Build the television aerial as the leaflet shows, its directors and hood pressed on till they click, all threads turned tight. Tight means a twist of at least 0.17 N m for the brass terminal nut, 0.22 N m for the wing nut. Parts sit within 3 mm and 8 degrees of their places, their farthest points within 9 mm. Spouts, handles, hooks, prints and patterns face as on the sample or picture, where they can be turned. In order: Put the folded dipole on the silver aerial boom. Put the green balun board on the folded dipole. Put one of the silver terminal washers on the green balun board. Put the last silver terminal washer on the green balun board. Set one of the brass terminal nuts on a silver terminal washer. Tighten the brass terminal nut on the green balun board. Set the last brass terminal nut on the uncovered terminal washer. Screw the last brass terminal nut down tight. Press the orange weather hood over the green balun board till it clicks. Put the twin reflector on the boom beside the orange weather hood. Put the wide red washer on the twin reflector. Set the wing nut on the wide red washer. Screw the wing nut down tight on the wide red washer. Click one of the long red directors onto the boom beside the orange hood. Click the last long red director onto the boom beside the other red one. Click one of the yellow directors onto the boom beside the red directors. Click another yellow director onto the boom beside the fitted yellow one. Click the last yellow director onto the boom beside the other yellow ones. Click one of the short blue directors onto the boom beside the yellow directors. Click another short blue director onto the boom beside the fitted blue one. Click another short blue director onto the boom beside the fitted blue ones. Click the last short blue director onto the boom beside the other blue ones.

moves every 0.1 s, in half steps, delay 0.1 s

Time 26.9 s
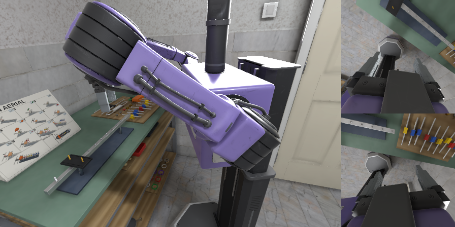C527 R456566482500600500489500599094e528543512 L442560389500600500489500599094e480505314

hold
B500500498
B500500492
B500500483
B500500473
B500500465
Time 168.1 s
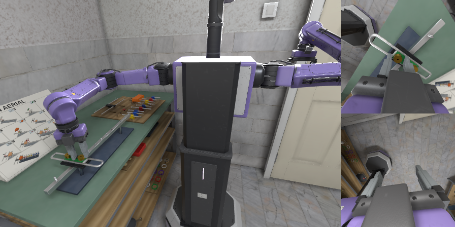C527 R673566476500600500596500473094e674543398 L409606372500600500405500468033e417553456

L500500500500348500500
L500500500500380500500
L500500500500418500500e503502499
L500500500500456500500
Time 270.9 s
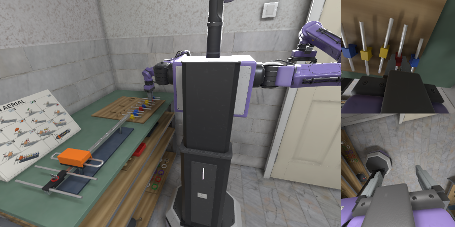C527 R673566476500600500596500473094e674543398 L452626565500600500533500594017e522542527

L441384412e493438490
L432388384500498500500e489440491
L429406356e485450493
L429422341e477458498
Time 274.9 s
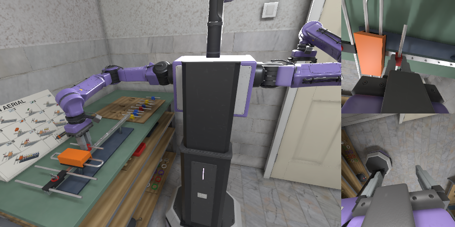C527 R673566476500600500596500473094e674543398 L405609390500600500526500597017e418551473

L500514500
L500514500
L500514500
L500514500
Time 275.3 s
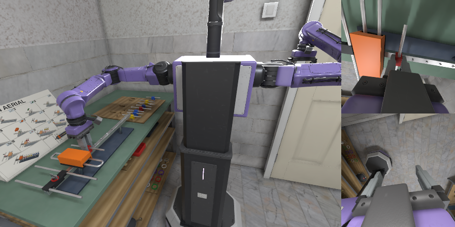C527 R673566476500600500596500473094e674543398 L405612390500600500525500597017e418551473

L500514500
L500514500
L500518500
L500524500
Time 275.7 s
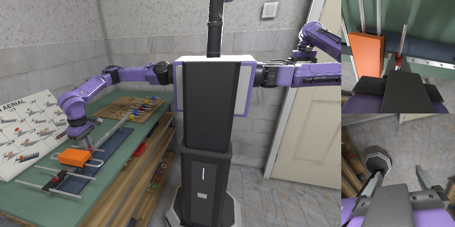C527 R673566476500600500596500473094e674543398 L405612390499600499526501597017e418551473

L500528500
L500532500
L500536500
L496502498500500500500
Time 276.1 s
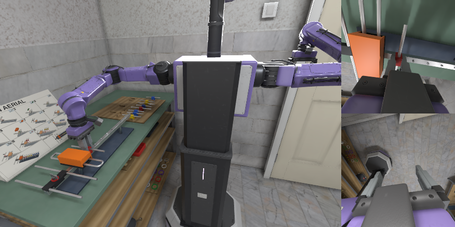C527 R673566476500600500596500473094e674543398 L405613390499600499526501597017e418551473

L498502499
hold
L498502499500500500500
hold
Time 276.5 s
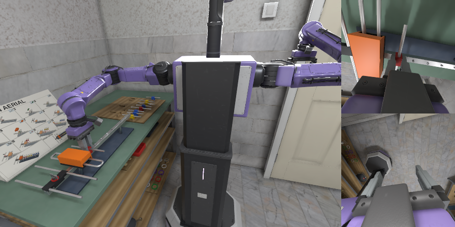C527 R673566476500600500596500473094e674543398 L405613390500600499526501597017e418551473

hold
L500502500500498500500
L501500498
L501496498
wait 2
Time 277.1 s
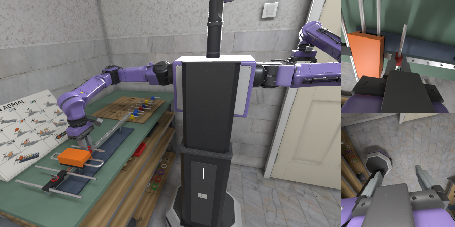C527 R673566476500600500596500473094e674543398 L405613390500600500526500597017e418551473

L500494500
hold
hold
L500500500500500500500
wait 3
